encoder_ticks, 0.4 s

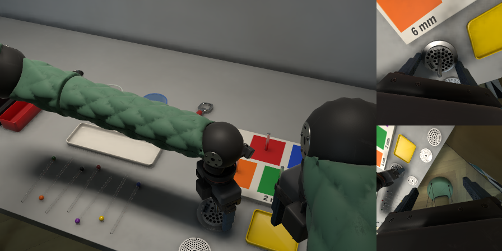R joints 34 33 -45 119 50 -114 59, 628 -129 284, 0 0 -100, 0 -100 0, 110. L joints 28 33 -57 98 41 -88 51, 653 138 26, -1 0 -100, 0 -100 0, 85. Torso joints 945. Camera 373 -297 765, 32 66 -68, 89 -45 -1
2430,2419,1536,3401,2622,754,2714,110,2370,2419,1397,3158,2515,1052,2625,85,945

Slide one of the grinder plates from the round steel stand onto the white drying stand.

2430,2419,1536,3401,2622,754,2714,110,2369,2418,1396,3157,2508,1057,2625,47,945
